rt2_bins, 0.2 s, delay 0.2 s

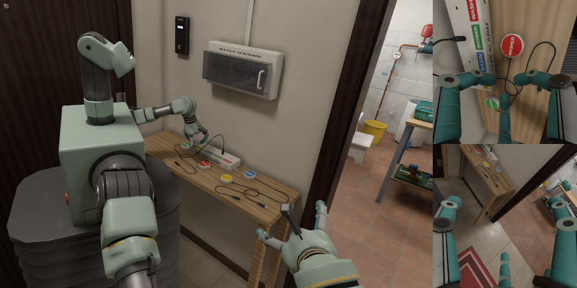R 373 -383 1135, 50 73 -46, 85 -52 8, 142, tips 0 -82 147, 71 41 147, -71 41 147. L 477 477 916, 30 8 -95, -57 -79 -24, 32, tips 0 24 133, 21 -12 133, -21 -12 132. Base. Camera -2 -707 1569, 40 80 -45, 91 -41 7

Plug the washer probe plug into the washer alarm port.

0 128 128 128 128 128 128 0 128 128 128 128 128 128 128 128 128 109 132 116 127 145 90 197 128 128 128 128 128 128 128 128 128 128 128 128
